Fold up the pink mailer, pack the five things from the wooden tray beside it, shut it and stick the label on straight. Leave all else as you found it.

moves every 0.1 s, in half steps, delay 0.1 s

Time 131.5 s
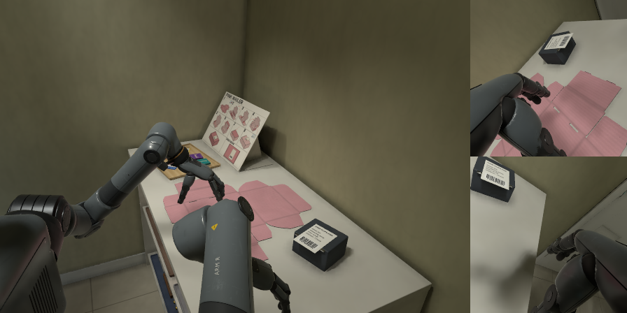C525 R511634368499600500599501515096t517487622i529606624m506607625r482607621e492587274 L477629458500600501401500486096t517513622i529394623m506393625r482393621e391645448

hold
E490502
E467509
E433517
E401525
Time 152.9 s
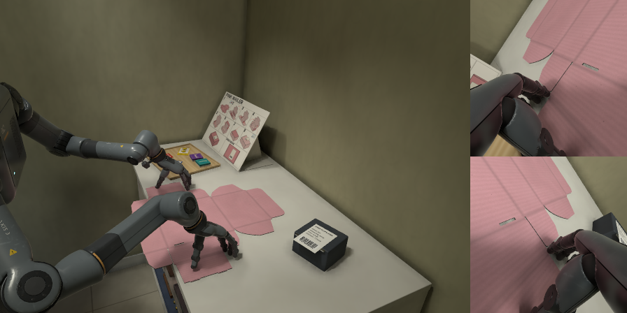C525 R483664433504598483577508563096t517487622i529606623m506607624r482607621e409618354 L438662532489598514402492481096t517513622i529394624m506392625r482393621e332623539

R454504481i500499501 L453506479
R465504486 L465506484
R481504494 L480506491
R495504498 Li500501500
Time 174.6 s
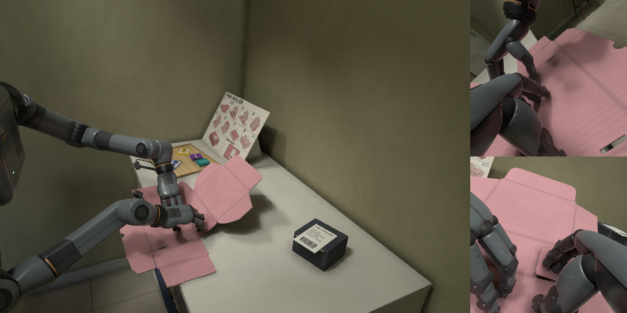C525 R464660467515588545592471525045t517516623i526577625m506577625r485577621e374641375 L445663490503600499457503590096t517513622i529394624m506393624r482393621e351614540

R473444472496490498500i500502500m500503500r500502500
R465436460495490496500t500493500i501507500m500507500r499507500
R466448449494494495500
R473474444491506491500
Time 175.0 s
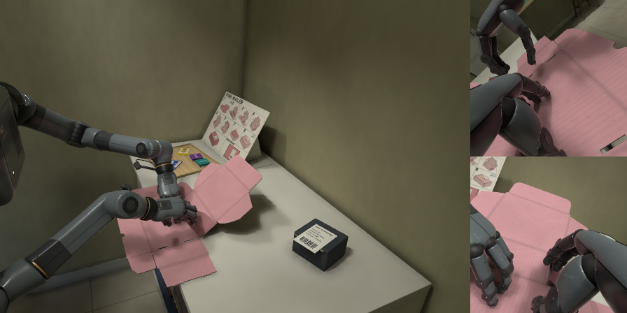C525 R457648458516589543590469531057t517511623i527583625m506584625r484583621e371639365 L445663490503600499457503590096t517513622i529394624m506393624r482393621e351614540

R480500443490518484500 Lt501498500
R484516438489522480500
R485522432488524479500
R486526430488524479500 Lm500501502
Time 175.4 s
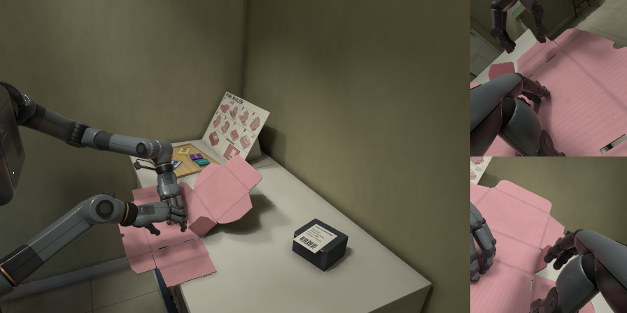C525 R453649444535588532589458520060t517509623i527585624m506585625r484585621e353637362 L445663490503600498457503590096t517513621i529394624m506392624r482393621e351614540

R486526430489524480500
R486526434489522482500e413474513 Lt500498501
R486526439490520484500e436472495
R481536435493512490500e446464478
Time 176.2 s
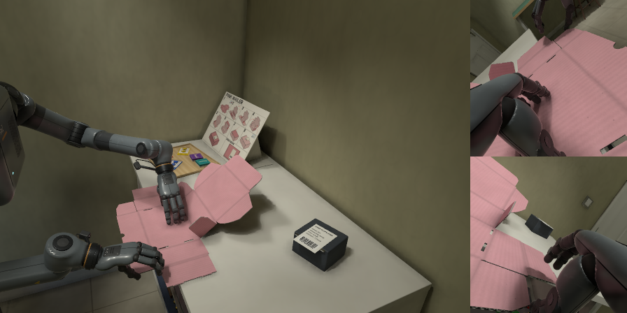C525 R444665416553583515583445507060t517509623i527585624m506585625r484585621e325624359 L445663490503600498457503590096t517513622i529394624m506393624r482393621e351614540

R500526496e499498497
Lt501496501
hold
R504502500
Lt501496501
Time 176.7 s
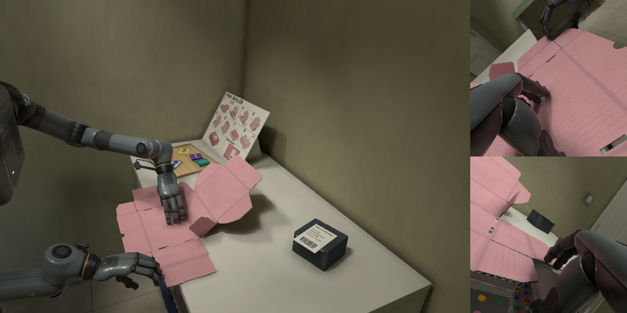C525 R443668416553583516583445507060t517509623i527585624m506585625r484585621e325624359 L445663490503600498457503590096t517513622i529394624m506392625r482393621e351614540

R504502500 Lt501495501
hold
R504502500 Lt501494502m500502502
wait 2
Lt501495501
hold
Lt500496500
Lt500497500
Lm500503502
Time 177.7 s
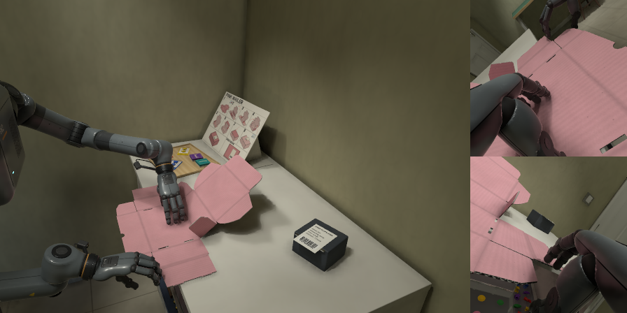C525 R443668416553583516583445507060t517509623i527585624m506585625r484585621e325624359 L445663490503600499457503590096t517511622i529394624m506392625r482393621e352614540

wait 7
Lm500504502
hold
hold
hold
Lm500504501
hold
hold
hold
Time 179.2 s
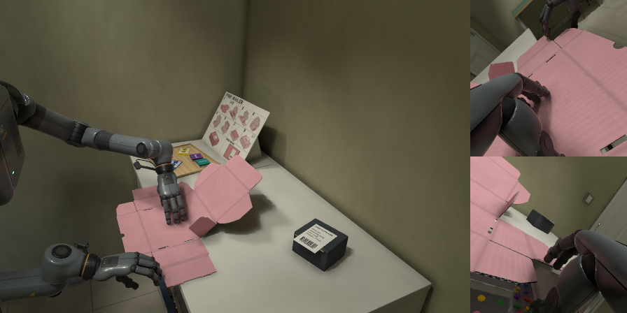C525 R443668415553583516583445507060t517509623i527585624m506585625r484585621e325624359 L445663490503600499457502590096t517511621i529394624m506393624r482393621e352614540

hold
hold
Lm500504503
hold
hold
hold
hold
hold
hold
Lm500505503
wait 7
R500502535500498500500 Lm500504502
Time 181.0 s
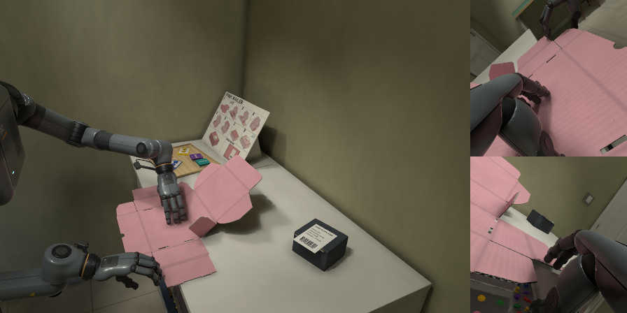C525 R443668416553583516583445507060t517509623i527585624m506585625r484585621e325624359 L445663490503600498457503590096t517511621i529394624m506393625r482393621e351614540

R497496565e514520517
R499476550e513512506
R500458520499498502500
R500450511501496503500
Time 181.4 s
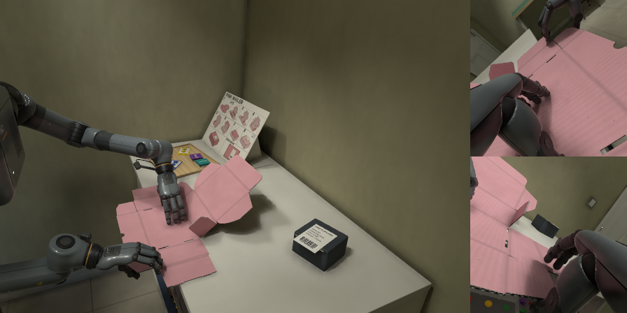C525 R442664425553583516583445508061t516508623i527585624m506585625r484585621e327626361 L445663490503600499457503590096t517511621i529394624m506393625r482393621e352614540

R499450513499496502500t501501501
R494456524500492500500t501502501
R492464532500488500500
R489472539500486500500
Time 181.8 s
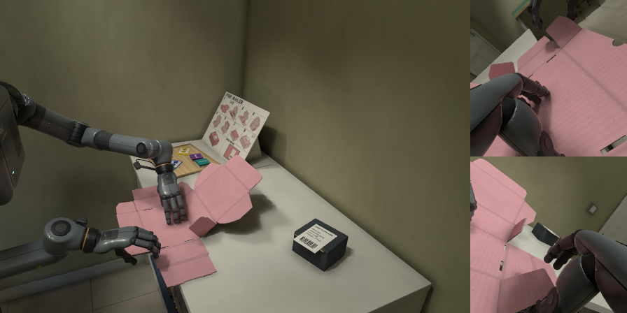C525 R440653428552583519583445512062t516507624i527585624m506585625r484585621e328625358 L445663490503600499457503590096t517511621i529394624m506393625r482393621e352614540

R485480544500484500500t501503500 Lm500504501
R483492547499482502500e522506486 Lt501497501
R483504547499482502500e523508488 Lm500503501
R483516547502484501500e517508497
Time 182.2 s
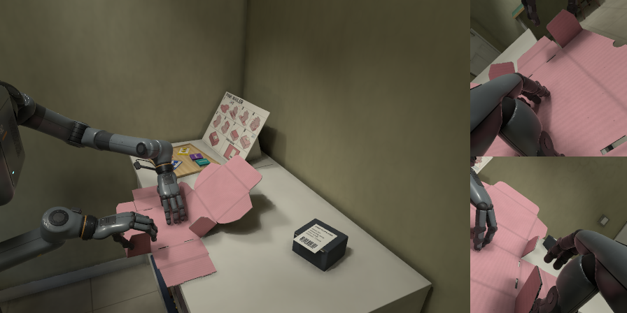C525 R435650438549583525580445523059t516509624i527585624m506585625r484585621e332626356 L445663489503600499457502590096t517511621i529394624m506393624r482393621e352614540

R484524545502484501500e513506501
R486534540499486502500t502500500
R490540533499490502500t502499500
R496526518 Lm500503503
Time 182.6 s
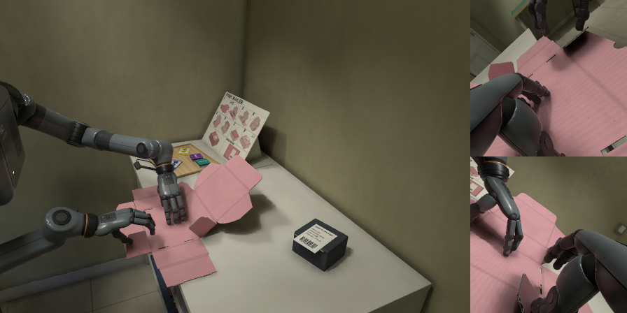C525 R431655447546583530577445532058t517511624i527585624m506585625r484585621e333628357 L445663489503600499457502590096t517511622i529394624m506393624r482393621e352614540

R502510505502498501500t501498500
hold
Rt500497500
Lm500503502
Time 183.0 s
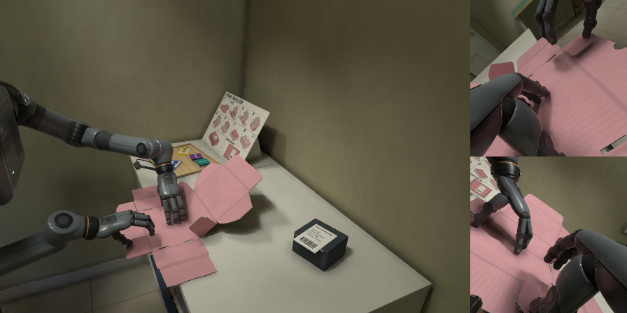C525 R430657449546583532577445533059t518510624i527585624m506585625r484585621e333628358 L445663490503600499457503590096t517511622i529394624m506393625r482393621e352614540

hold
Rt499497499
hold
Rt499497499
Rt499497500 Lm500502502
hold
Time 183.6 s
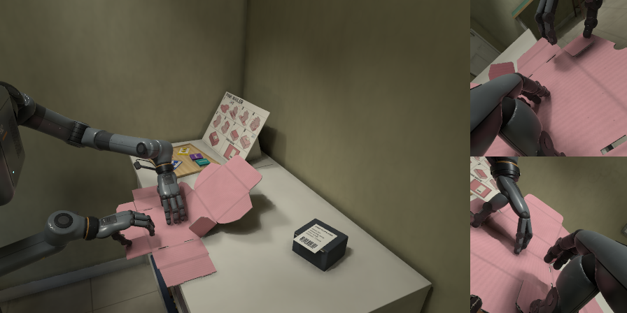C525 R430657449546583532577445533060t517508623i527585624m506585625r484585621e333628358 L445663490503600499457502590096t517511622i529394624m506393625r482393621e352614540

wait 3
Lt500498500
hold
Rt499499501
hold
hold
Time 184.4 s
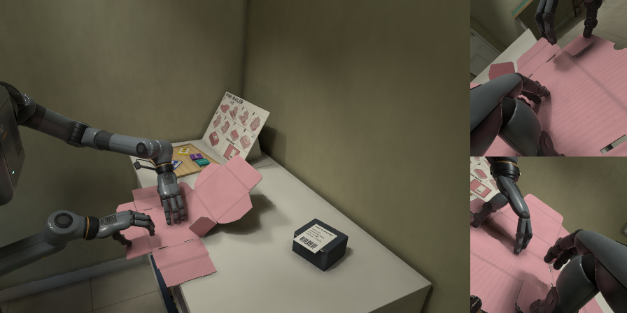C525 R430657449546583532577445533061t517508624i527585624m506585625r484585621e333628358 L445663490503600499457502590096t517511622i529394624m506393625r482393621e352614540

hold
hold
hold
hold
Rt499499499
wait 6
Rt501500500
hold
hold
hold
hold
Rt500501500
hold
hold
hold
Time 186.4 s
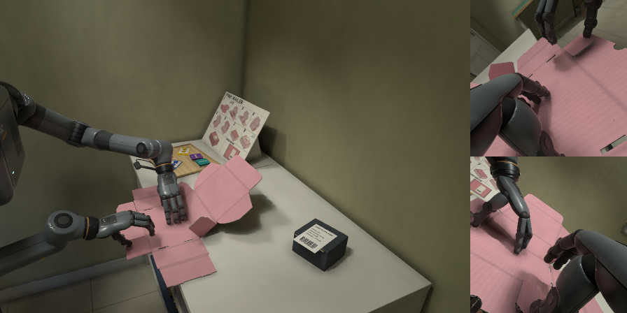C525 R430657449546583532577445533060t517509624i527585624m506585625r484585621e333628358 L445663490503600499457502590096t517511621i529394624m506393625r482393621e352614540

Rt500500501
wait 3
Lt501498501
hold
R505504502
Rt500499499 Lm500503501
hold
Rt501499499
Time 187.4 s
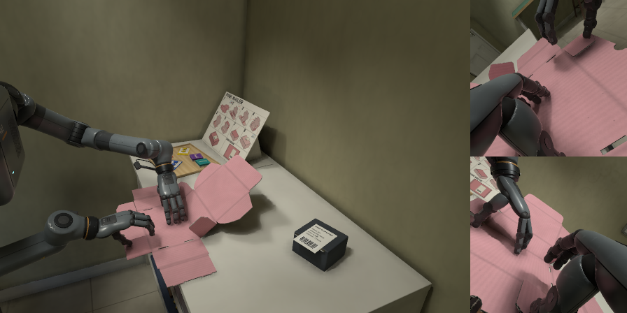C525 R430657449546583531577445533060t516509624i527585624m506585625r484585621e333628358 L445663489503600499457502590096t517511622i529394624m506393624r482393621e352614540

Lm500502502
hold
Lt501497501
Lt501497500m500502502
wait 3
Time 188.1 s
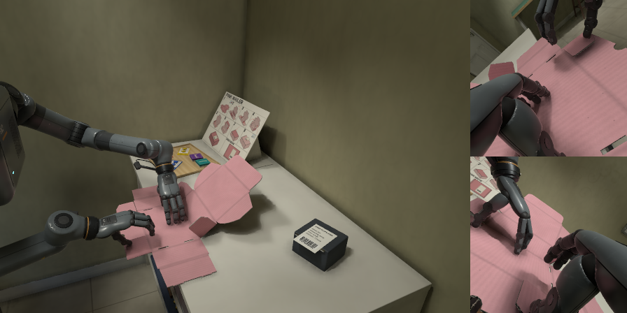C525 R430657449546583532577445533060t517508623i527585624m506585625r484585621e333628358 L445663490503600499457502590096t517511622i529394624m506393624r482393621e352614540

Rt500500501
hold
hold
Lm500503503
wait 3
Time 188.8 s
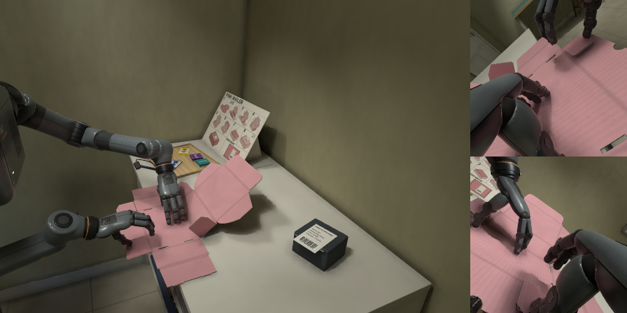C525 R430657449546583531577445533060t517509624i527585624m506585625r484585621e333628358 L445663490503600499457503590096t517511622i529394624m506393625r482393621e352614540

Lm500503502
hold
Rt500499499 Lt500498501
hold
hold
Lm500502501
Rt500499500 Lm500502501
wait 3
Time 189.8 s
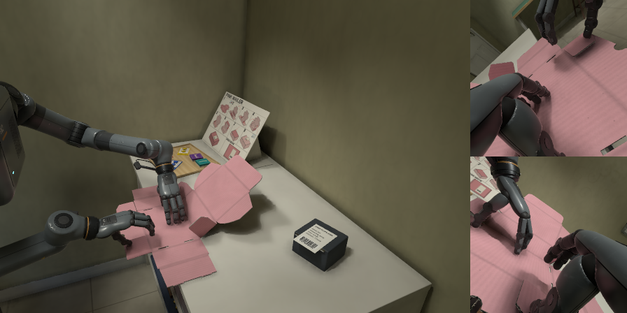C525 R430657449546583532577445533060t517508624i527585624m506585625r484585621e333628358 L445663489503600499457502590096t517510622i529394624m506393624r482393621e352614540

hold
hold
Rt499499501
hold
Lm500502502
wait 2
Lt501497500
Lm500502502
Rt500499499
Lt501497501
hold
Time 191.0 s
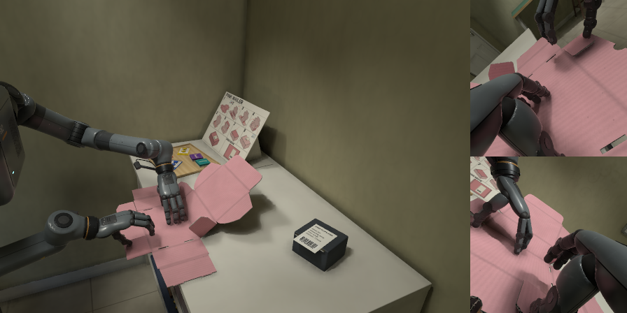C525 R430657449546583531577445533060t517509623i527585624m506585625r484585621e333628358 L445663490503600499457502590096t517510622i529394624m506393624r482393621e352614540

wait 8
Rt500499501
hold
hold
hold
hold
hold
hold
Rt500499499
hold
hold
hold
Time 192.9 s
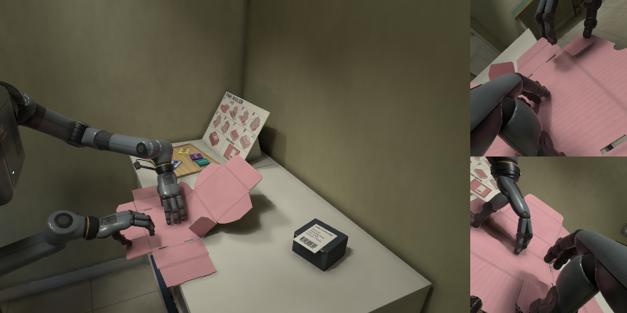C525 R430657449546583532577445533060t517508623i527585624m506585625r484585621e333628358 L445663490503600499457502590096t517510622i529394624m506393624r482393621e352614540

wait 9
Rt500499501
hold
hold
hold
Lt500497501
hold
hold
R518482489499506502500t500499499 Lt500497500
R538448469499512502500t500497499i500502500m500502500r500502500 Lt500498500
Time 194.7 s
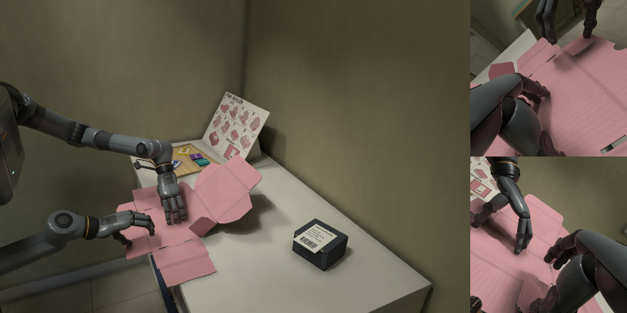C525 R430656448546583531577445532060t517508624i527585624m506585625r484585621e334628357 L445663490503600499457502590096t517510622i529394624m506393625r482393621e352614540

R556428468498514505500t500495499i500505500m500505500r500505500
R568428480496514509500e578532502 Lt501497501
R558446493493500510500t500497500
R537472501487480509500
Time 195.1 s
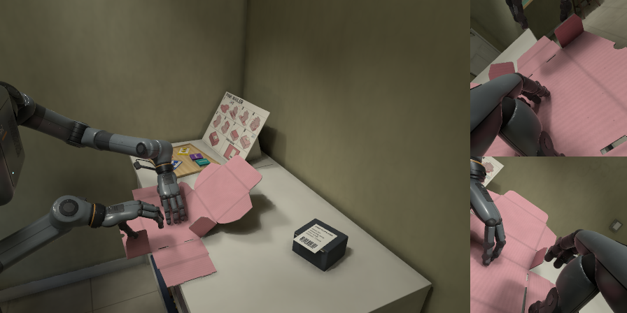C525 R442642443544586526582450526069t517504623i527589624m506590625r484589621e348633356 L445663490503600499457502590096t517511622i529394624m506393625r482393621e352614540

R523486502485470509500
R522490501487468509500
R523490502486468511500 L493506510
R523490504486468511500 L486468520i500502501r500502500
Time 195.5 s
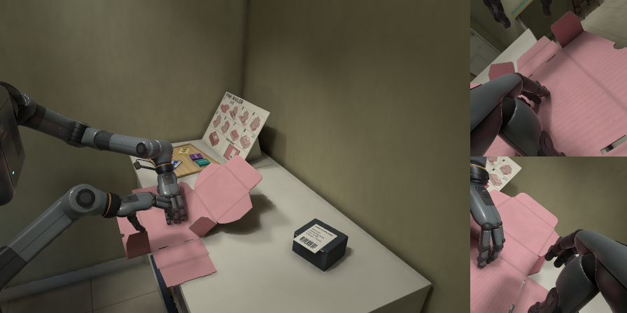C525 R446638443533591525577459549070t517503623i527590624m506590625r484590621e368629346 L445663490503600499457502590096t517510622i529394624m506392625r482393621e351614541

R520490505487468509500 L481444527505490504500t499492502i499509501m500509500r501507500
R515490505487468509500 L476444533502476501500t499494501m500511499r501512500
R512490508489468510500 L466460542501466503500r501506500e448484534
R513492510489466510500t500501500 L465466548499464502500i500503500m500503499r500505500
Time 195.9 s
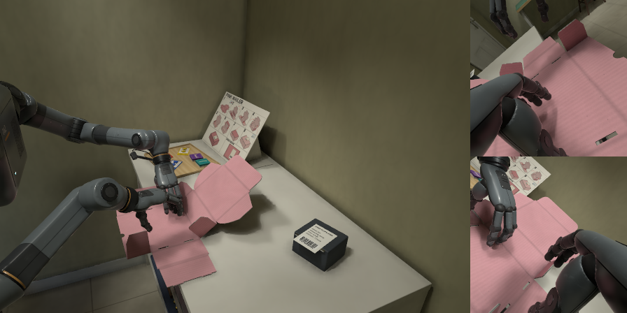C525 R450637444520596521564471571070t517503623i527590624m506590625r484590621e386619339 L440653496501600501446500584083t517502624i528403625m506402625r483402621e343610547

R512496512487466509500t500495500i500505500m500505500r500505500 L469468554498466499500t500495501i500503501r500502500
R509498513487468509500t500490500i501509500m500511500r499510500 L472472558498466499500t500485501i499509501m500503500r501507500
R505500513490468507500t500487500i501513500m500514500r499514500 L480478555497466503500t500496500i500505500m500506500r500505500
R502500514492466503500t500490499 L489484548495468506500t500494499i499508499m500511500r501509500
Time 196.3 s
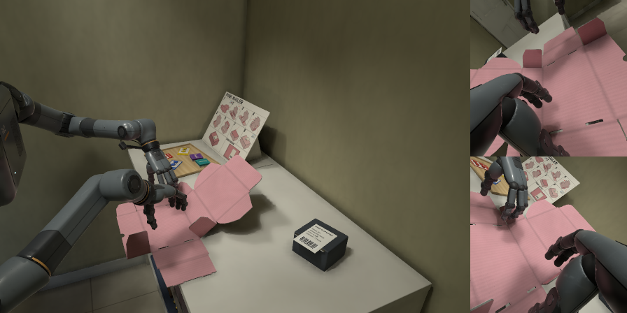C525 R451636447509598516545482587084t516497623i528596625m506597625r483597621e401609338 L433646508501600500426501567070t517494625i528409626m506405625r483407621e331607552

R501502518493464501500 L499490541491470509500t500495499i499508499m500512500r501512500
R501504522493464501500i500501500 L505496537488470512500t500492499i499510499m500512500r501513500
R499506526493464501500r500501500 L507498538488470512500t500498500i500502500m500501500r501506500
R497506527493464501500 L507498538488470512500t500487499i499508500m500504500r500504500
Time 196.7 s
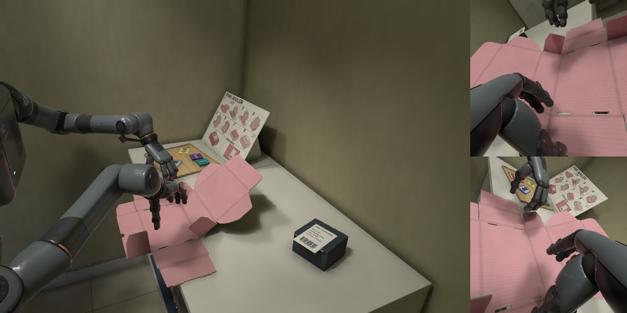C525 R451637451505599511520488597096t516489622i529604624m506605625r482604621e411604342 L433644517494599492412499547052t517488624i527419624m506418625r484420621e328606553

R497504527493466501500 L509498539486470511500t500498500i500503500m500504500
R498504528493466501500 L511500538486470511500t500497500m500505500
R498504530493464501500 L513502539489470510500t500495500i500504500
R498506530493464501500 L513502539489470510500t500501500i500500501m500501500
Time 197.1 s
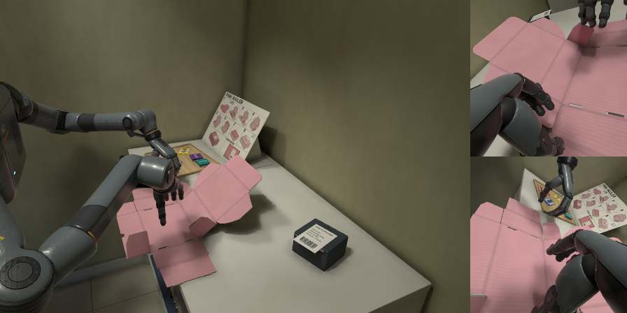C525 R450638457502600507492494600096t516489622i529603624m506605625r482605621e419602350 L435644525489597479404495526044t517483624i526423624m506422625r485422621e329606553

R497506527493464501500 L511500540488470512500
R496504524494466499500 L511500540488470512500i500498500
R496512523494468499500 L512500541489468510500
R497524525494470499500 L512500541489470510500
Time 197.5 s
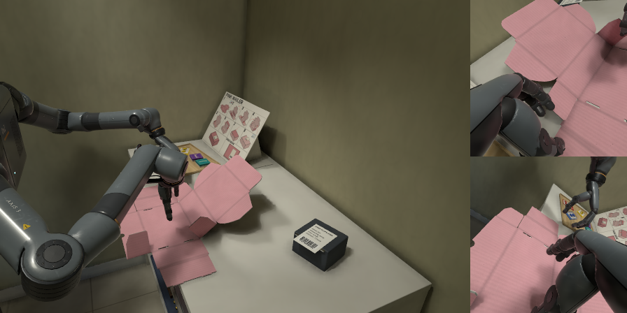C525 R450639462501600502466499594096t516489622i529603624m506605625r482605621e426602360 L437644533487594467401487504044t517484623i526423625m506422625r485422621e330606553

R498550519496480500500 L508500530492478507500
R500582509 L503502512497490503500
R499574502
R498534499
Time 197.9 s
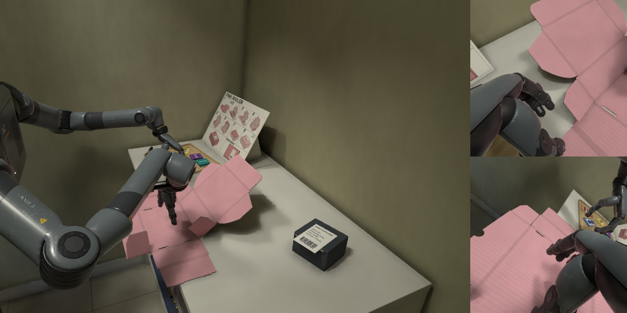C525 R449652466500600499455501589096t516489622i529603624m506605625r482605621e426607366 L439644538488591460402483491045t517484623i526423625m506422625r485422621e331606553

hold
hold
hold
hold
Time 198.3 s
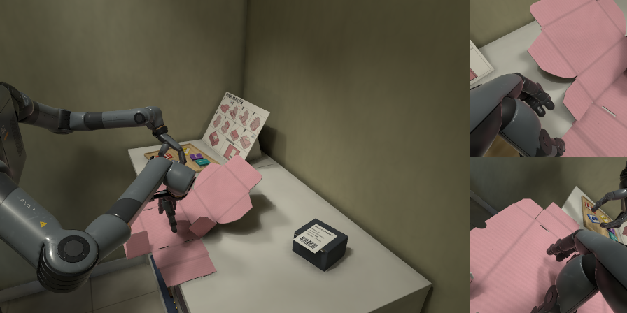C525 R449654466500600499455501589096t516489622i529603624m506605625r482605621e425607366 L439644538488591461402483491045t517484623i526423625m506422625r485422621e331606553

L498498499
R496498498 L496496498
R496496500
hold
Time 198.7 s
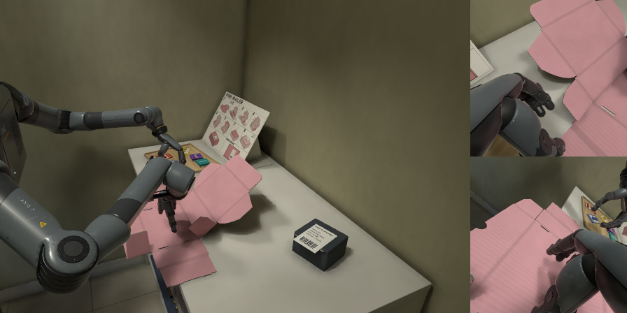C525 R449654465501600499455501589096t516489622i529603624m506605625r482605621e425607365 L438644538488591461402483491045t517484623i526423625m506422625r485422621e330606553

R500500500
hold
R500502500 L500502500
R498528499 L507518503
R496560498 L516538507
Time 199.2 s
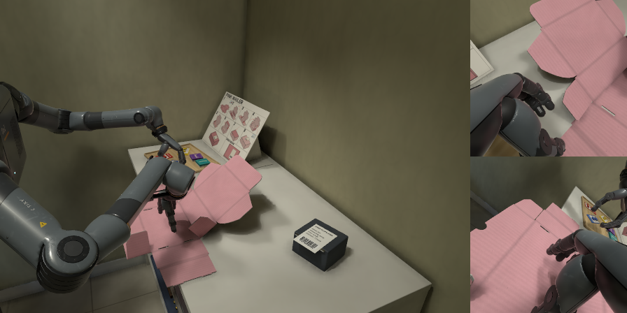C525 R449656466500600499455501589096t516489622i529603624m506605625r482605621e425608365 L439645538487591461402483491045t517484623i526423625m506422625r485422621e331606553

R498566499 L518550508
R500554500 L513554506
R501532498 L505538502
R501530494
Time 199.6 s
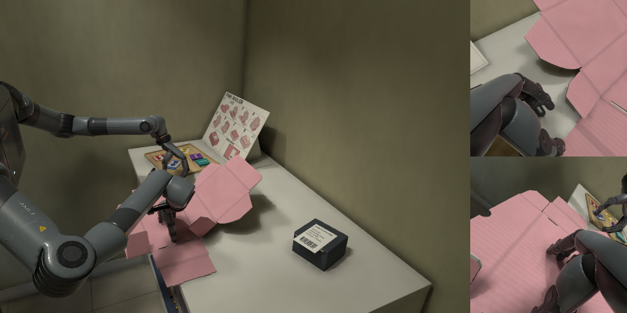C525 R448664466501600503455498589096t516489622i529604624m506605623r482605621e423611366 L441655539488591461402483492045t517484623i526423625m506422625r485422621e334609550

Rm500500502
Rt501500500
Ri500501500m500501503
Ri500502499
hold
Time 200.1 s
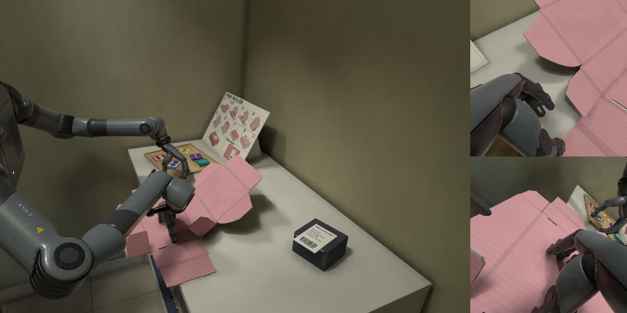C525 R448664466500600503455497589096t516488622i529604624m506605623r482605621e422611366 L441655539488591461402483491045t517484623i526423625m506422625r485422621e334610550

Ri500501500m500501503 L506504505
hold
hold
hold
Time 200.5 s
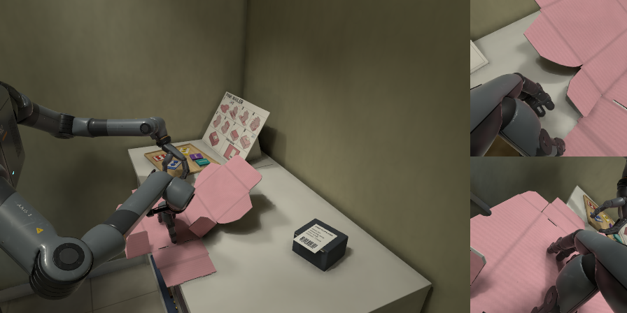C525 R448664466500600504455496589096t517489622i529605624m506605625r482605621e422611366 L442655539488591461402483491045t517484623i526423625m506422625r485422621e334610550

Rt501501500i500499500
hold
Rm500502502
hold
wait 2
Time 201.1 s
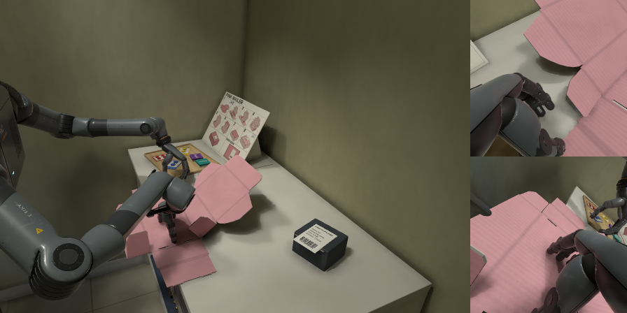C525 R449664466500600504455496589096t517489622i529604624m506605625r482605621e422611365 L442655539488591461402483491045t517484623i526423625m506422625r485422621e334610550

Rt502502500
Rt502504500
hold
Rt502504501
Rm500501501
Rt501503501
hold
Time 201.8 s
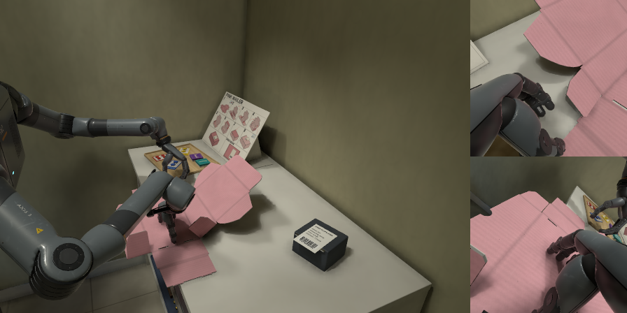C525 R449664466500600504455497589096t518490622i529604624m506605625r482605621e422611366 L442655539488591461402483491045t517484623i526423625m506422625r485422621e334610550

hold
hold
hold
hold
hold
Rt500503501
hold
Rm500501501
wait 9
Rm500501502
hold
hold
hold
hold
hold
hold
Rt500503500
Rm500500502
hold
Rm500500502
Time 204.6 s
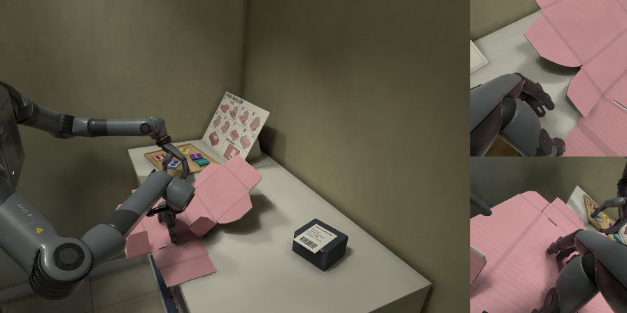C525 R449664466500600504455497589096t517490622i529604624m506605624r482605621e423611366 L442655539488591461402483491045t517484623i526423625m506422625r485422621e334610550

hold
Rt499503501
hold
hold
Rm500500502
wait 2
R498528499 L513516486
R500526500 L521526468
R501526498 L527520455
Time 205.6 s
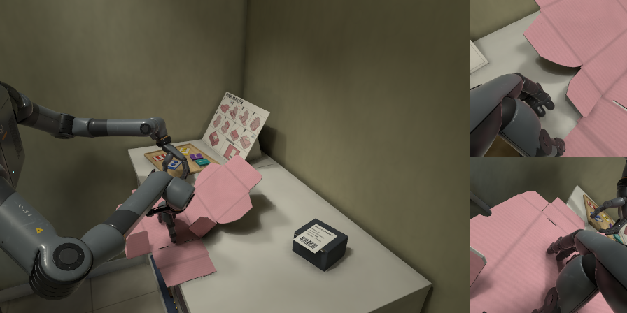C525 R448664466500600504455497589096t517491622i529604624m506605625r482605621e423611366 L443657537488591461402483491045t517484623i526423625m506422625r485422621e336611549

L525506450500498500500
Rt500503500 L504492456501490494500
L481480463503482488500
L474478464503474484500
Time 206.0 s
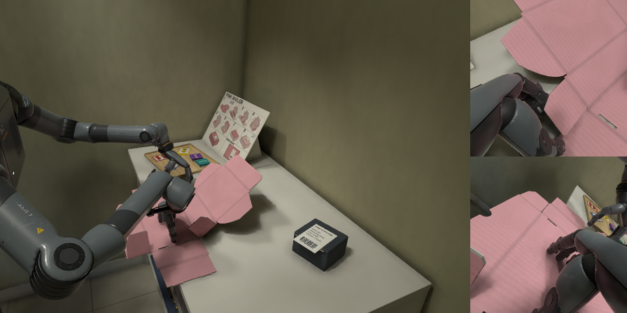C525 R449664466500600504455497589096t517492622i529604624m506605625r482605621e423611366 L445657527493592461402486486045t517484623i526422625m506422625r485422621e333614547

Rm500501501 L480482461504472482500
Rt501501501 L487486455504472482500
L494492449506472483500
L500496445506472481500
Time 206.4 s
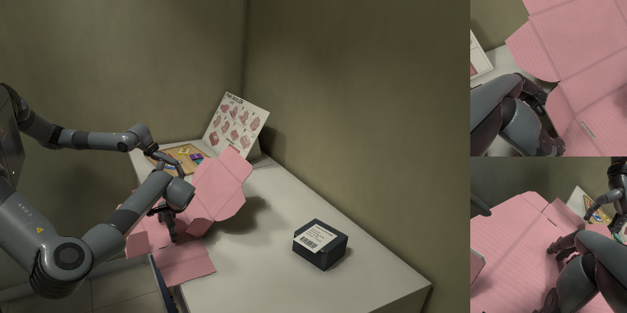C525 R448664466500600503455497589096t517492622i529604624m506605625r482605621e423611366 L441652518514593465406500465045t517484623i526422625m506422625r485422621e323622541

L507500446506476483500i500501500e491544448
L515508447507482485500e502538451
Rt501501500m500502501 L523516449507484485500e509536447
L528524453507486485500
